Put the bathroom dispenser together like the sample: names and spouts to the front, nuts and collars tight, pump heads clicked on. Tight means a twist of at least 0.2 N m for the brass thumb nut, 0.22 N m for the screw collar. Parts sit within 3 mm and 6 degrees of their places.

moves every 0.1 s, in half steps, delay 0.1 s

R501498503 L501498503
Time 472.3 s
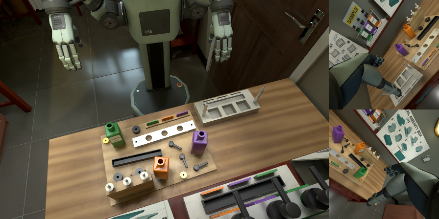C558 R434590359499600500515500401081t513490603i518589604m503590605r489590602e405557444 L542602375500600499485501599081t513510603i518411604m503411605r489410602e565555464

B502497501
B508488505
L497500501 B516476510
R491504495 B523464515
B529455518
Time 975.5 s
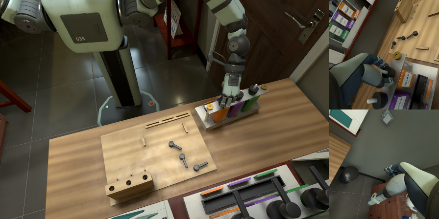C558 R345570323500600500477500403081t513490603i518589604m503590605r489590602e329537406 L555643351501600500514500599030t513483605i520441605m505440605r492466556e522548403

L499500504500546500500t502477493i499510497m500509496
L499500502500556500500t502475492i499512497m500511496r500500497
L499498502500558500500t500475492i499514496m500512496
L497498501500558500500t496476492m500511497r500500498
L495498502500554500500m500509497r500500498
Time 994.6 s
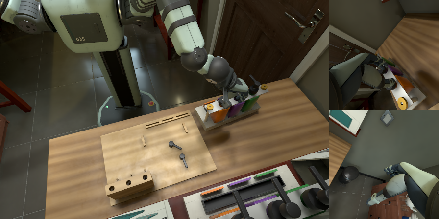C558 R345570323500600500477500403081t513490603i518589604m503590605r489590602e329537406 L554633339500600500405500470038t513486604i520435606m505435605r492466555e496549380

L419542439
L422550440
L423554443499498502500
L425558445
L425558445
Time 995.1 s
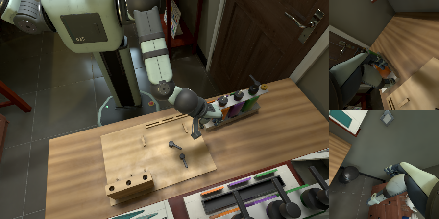C558 R345570322500600500477500403081t513490603i518589604m503590605r489590602e329537406 L534647323500600500405500468038t513486604i520435606m505435605r492466555e485561368

L425558443498500499500
L429558445
L438562455
L452562464500498500500
L470554478
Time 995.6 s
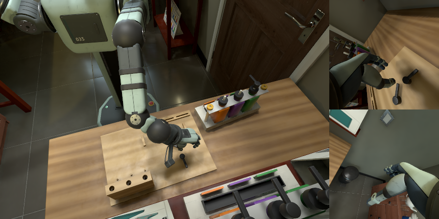C558 R345570322500600500477500403081t513490603i518589604m503590605r489590602e329537406 L516663309500600500405500468038t513486604i520435606m505435605r492466555e474581360

L485542490
L494524498
L499512502
L501504503
hold
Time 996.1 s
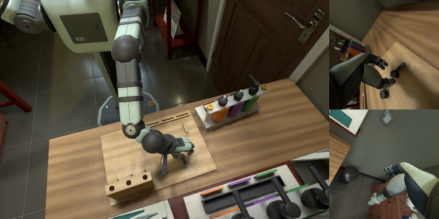C558 R345570323500600500477500403081t513490603i518589604m503590605r489590602e329537406 L514669307500600500405500467038t513486604i520435606m505435605r492466555e473588359

hold
hold
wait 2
L502498505
L504498506
hold
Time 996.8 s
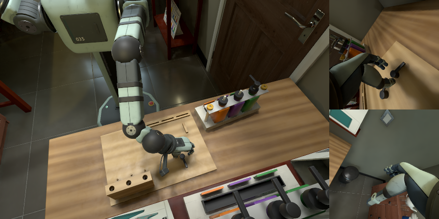C558 R345570322500600500477500403081t513490603i518589604m503590605r489590602e329537406 L514669307500600500405500468038t513486604i520435606m505435605r492466555e473587359

hold
hold
L501512503499498502500t500497500i500503500m500503500
L502526501t500495499i500503499m500502499
L503532503499498502500t500498500m500501500
L503528503t500497500i500504500m500503500
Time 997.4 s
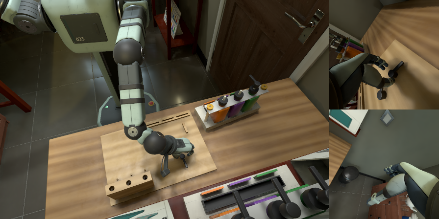C558 R345570322500600500477500403081t513490603i518589604m503590605r489590602e329537406 L515674307499600500406499467032t513482604i520438605m505437605r492466555e474591358

L501520503t500494500i500507500m500507500
L501514503t500491500i500510500m500510500
Lt500494500i500505500m500505500
Li500505500m500505500
Lt500500499i500501500m500501500
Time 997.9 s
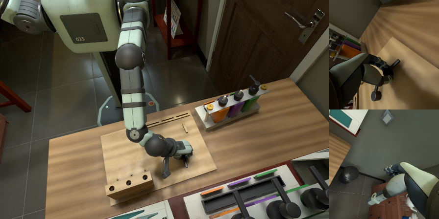C558 R345570322500600500477500403081t513490603i518589604m503590605r489590602e329537406 L515677307499600499406499466018t513476604i520446605m505445605r492466555e474594358

Lt500494498i499503499m500503499r500500499
Lt501488497i499505498m500505498r500500497
Lt501487497i499506498
Lt501487496i499507498m500506497
Lm500507497r500500498
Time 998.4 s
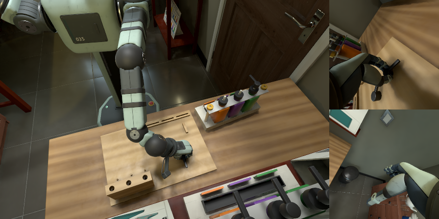C558 R345570322500600500477500403081t513490603i518589604m503590605r489590602e329537406 L515677307499600499406499466015t513475604i520447605m505446605r492466552e474594358

Lr500500498
Lr500500498
L502490505500502500500
L505472508500508500500t501488497r500500498
L516450515500520500500
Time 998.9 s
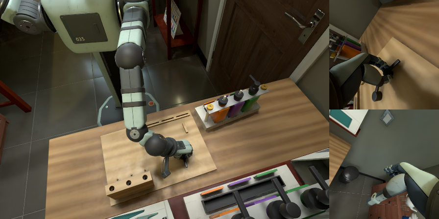C558 R345570322500600500477500403081t513490603i518589604m503590605r489590602e329537406 L515675308499600500405499469015t513475604i520448605m505447605r492466550e475590358

L527434525500540500500
L536428533500556500500r500499498
L541430539498562499500
L543434540500564500500
L543438540500566500500
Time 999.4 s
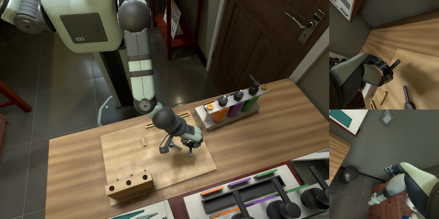C558 R345570323500600500477500403081t513490603i518589604m503590605r489590602e329537406 L524657316500600499401500516015t513475604i520448605m505447605r492465547e484561368

L543438540500566500500t501487496m500506498r500499500
L543436540500566500500
L543436540500568500500
L543436540500568500500e558446584
L543438540500566500500e559458585
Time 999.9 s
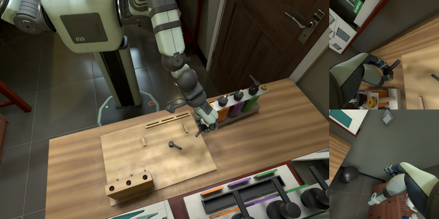C558 R345570323500600500477500403081t513490603i518589604m503590605r489590602e329537406 L535641325500600499428501569015t513475604i520448605m505447605r492464547e498542388

L543440540500566500500e563472586
L541450537500568500500e565486581
L541460537500568500500e563500569
L543472538500568500500e559512553
L543484540500568500500e548522527
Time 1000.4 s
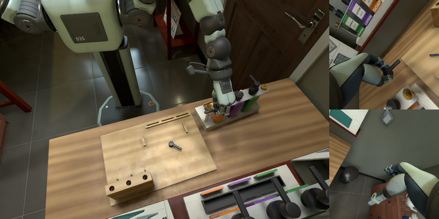C558 R345570323500600500477500403081t513490603i518589604m503590605r489590602e329537406 L545630334500600499474501597015t513475604i520448605m505447605r492464547e511538405

L543492540500568500500e552532522
L541494539500568500500e558540522
L541494539500566500500e561546519
L541494539500566500500
L541494539500566500500
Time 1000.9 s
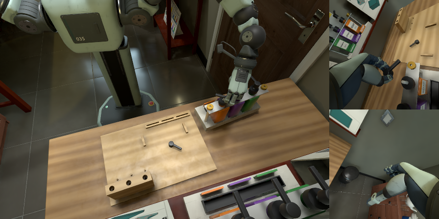C558 R345570322500600500477500403081t513490603i518589604m503590605r489590602e329537406 L556628344500600499534501594015t513475604i520448605m505447605r492464547e525546413

L541496539500568500500
L539496538500568500500
L539496538501566498500
L537498538501562498500
L534502534503554499500
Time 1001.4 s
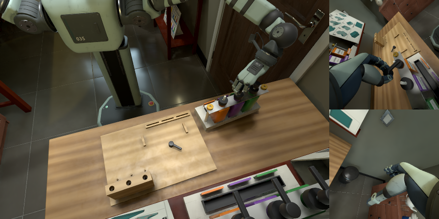C558 R345570323500600500477500403081t513490603i518589604m503590605r489590602e329537406 L568627354501600498585500553015t513475604i520448605m505447605r492464547e541569414

L524504526502538501500
L509504514500520500500
L500502506
L497500503
hold
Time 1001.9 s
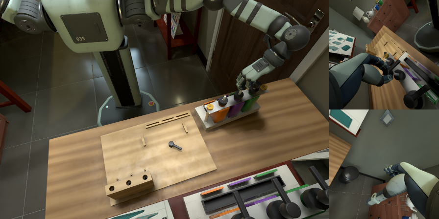C558 R345570322500600500477500403081t513490603i518589604m503590605r489590602e329537406 L572629357501600499593500537015t513475604i520448605m505447605r492464547e543576412

L497498503500500500500
hold
L497502503500498500500
L496506505500494500500
L494508504500492500500
hold
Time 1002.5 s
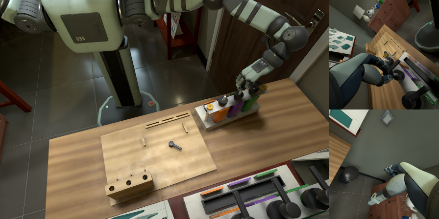C558 R345570322500600500477500403081t513490603i518589604m503590605r489590602e329537406 L571630358501600499592500540015t513475604i520448605m505447605r492464547e543576413

L497500503
hold
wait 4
Lt502487496m499507497
hold
L493498502
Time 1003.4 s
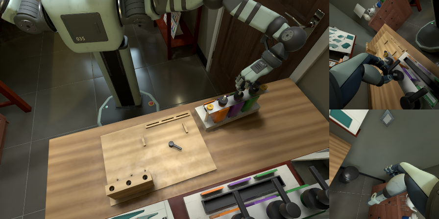C558 R345570323500600500477500403081t513490603i518589604m503590605r489590602e329537406 L571631358501600499591500541015t513475604i520448605m505447605r492464547e543576413

hold
hold
hold
L497502501503500499500
L496506500
L496506500500502500500
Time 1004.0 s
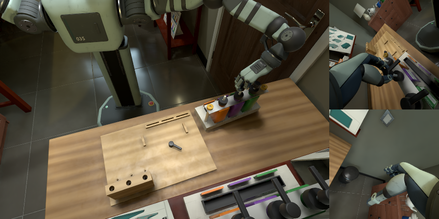C558 R345570323500600500477500403081t513490603i518589604m503590605r489590602e329537406 L571631358501600500591499541015t513475604i520448605m504447605r492464547e543576412

L497506501
L499506504500500500500
L497506503
hold
hold
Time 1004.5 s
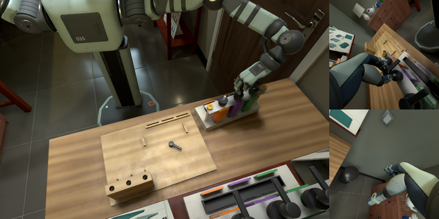C558 R345570323500600500477500403081t513490603i518589604m503590605r489590602e329537406 L571633357501600500591499540015t513475604i520448605m504447605r492464547e543576412

hold
Lt501485495i499508498
Lt502479492i499510496m500510496
L499504504t502478492i499511496
L499508504m500511496
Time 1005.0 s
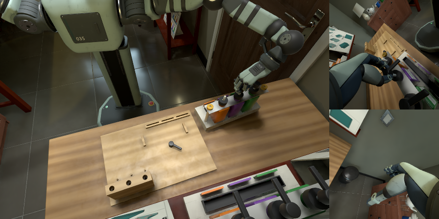C558 R345570323500600500477500403081t513490603i518589604m503590605r489590602e329537406 L571633357501600500591499540014t513474604i520448605m505447605r492464547e543576412

L497514503
L497518503
L499520504
L501524503
L501524503
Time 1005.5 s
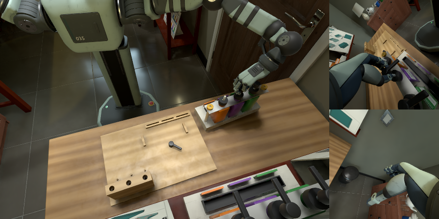C558 R345570323500600500477500403081t513490603i518589604m503590605r489590602e329537405 L570635358501600500592499540012t514474604i521449604m505448605r492464547e543577411

L499518502
hold
L499502502t500478491i498508498
L499494502
L499494504
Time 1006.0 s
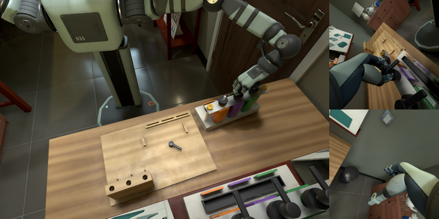C558 R345570323500600500477500403081t513490603i518589604m503590605r489590602e329537405 L571636357501600500591499540012t514474604i520450605m505448605r492464547e543578411

L497494503
hold
hold
hold
hold
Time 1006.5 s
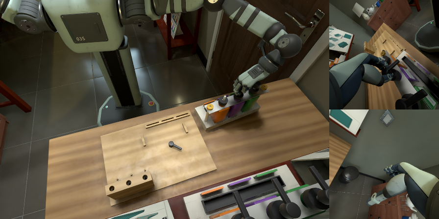C558 R345570323500600500477500403081t513490603i518589604m503590605r489590602e329537406 L571636358501600500591499540012t514473604i520450605m505448605r492464547e543577412

L497496501500492500500
L497494503500484500500
L497492503500480500500
L497492503498482499500t500484494i499507497m500508496
L497496501t500494499i500502500m500503499
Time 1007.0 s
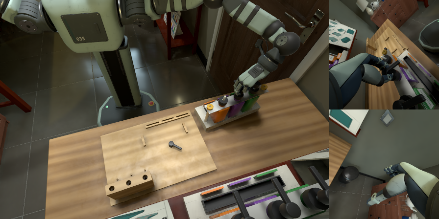C558 R345570322500600500477500403081t513490603i518589604m503590605r489590602e329537406 L571636358500600500586500551012t513473604i520450605m505447605r492464547e543574413

L497500501501496498500t501500500i500499500m500501500
Lt501501500m500500499
Li500499500
Lt501500500i500499500m500499500
Lt501502500i500496500m500497500
